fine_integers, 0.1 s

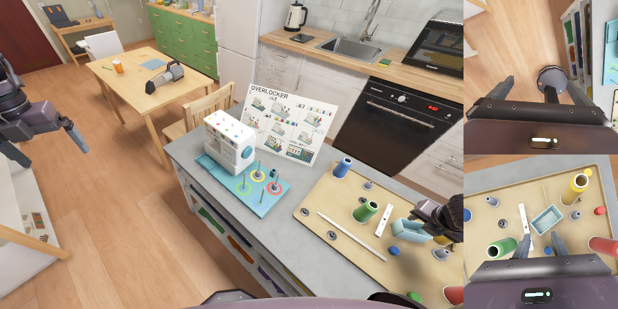R 300 -632 139, 22 -34 -91, -84 -54 -1, 42. L 466 383 397, -4 0 -100, 29 -96 -1, 110. Base. Head -6 48. Camera 132 -9 729, 66 -6 -75, -10 -100 0
29999,-63198,13889,25406,-13950,5403,4242,46580,38264,39690,-31006,-4663,653,11000,0,0,0,-962,8447

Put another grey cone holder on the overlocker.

27207,-67843,12879,24181,-15457,5186,4242,46591,38250,39717,-31012,-4665,658,11000,-1,1,0,-962,8447
